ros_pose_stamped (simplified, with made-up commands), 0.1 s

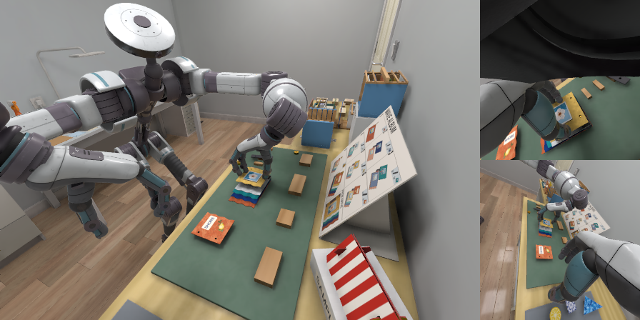R 697 -453 224, -1 0 -100, 34 94 -1, 77, tips 21 9 153, 30 107 155, 6 107 154. L 693 -42 69, 0 0 -100, 99 13 0, 64, tips 22 -16 153, 30 -94 154, 5 -106 155. Camera 1048 -542 506, -54 65 -53, 80 60 -7
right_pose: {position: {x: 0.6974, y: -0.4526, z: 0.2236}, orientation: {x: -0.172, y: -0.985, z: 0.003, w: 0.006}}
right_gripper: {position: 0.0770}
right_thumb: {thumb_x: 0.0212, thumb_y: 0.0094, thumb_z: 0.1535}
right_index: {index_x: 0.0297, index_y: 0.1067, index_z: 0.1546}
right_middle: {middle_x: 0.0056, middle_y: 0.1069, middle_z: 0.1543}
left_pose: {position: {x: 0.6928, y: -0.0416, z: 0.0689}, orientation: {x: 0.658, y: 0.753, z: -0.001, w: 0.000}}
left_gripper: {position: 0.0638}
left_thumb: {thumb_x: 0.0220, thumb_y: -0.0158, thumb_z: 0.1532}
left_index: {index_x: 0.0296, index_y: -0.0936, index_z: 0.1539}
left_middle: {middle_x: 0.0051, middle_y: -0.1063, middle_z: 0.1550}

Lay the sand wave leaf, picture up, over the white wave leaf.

right_pose: {position: {x: 0.6975, y: -0.4524, z: 0.2236}, orientation: {x: -0.172, y: -0.985, z: 0.003, w: 0.006}}
right_gripper: {position: 0.0773}
right_thumb: {thumb_x: 0.0212, thumb_y: 0.0091, thumb_z: 0.1535}
right_index: {index_x: 0.0298, index_y: 0.1062, index_z: 0.1547}
right_middle: {middle_x: 0.0056, middle_y: 0.1071, middle_z: 0.1543}
left_pose: {position: {x: 0.6917, y: -0.0424, z: 0.0669}, orientation: {x: 0.658, y: 0.753, z: -0.001, w: 0.000}}
left_gripper: {position: 0.0488}
left_thumb: {thumb_x: 0.0223, thumb_y: -0.0272, thumb_z: 0.1522}
left_index: {index_x: 0.0296, index_y: -0.0923, index_z: 0.1538}
left_middle: {middle_x: 0.0056, middle_y: -0.0985, middle_z: 0.1540}
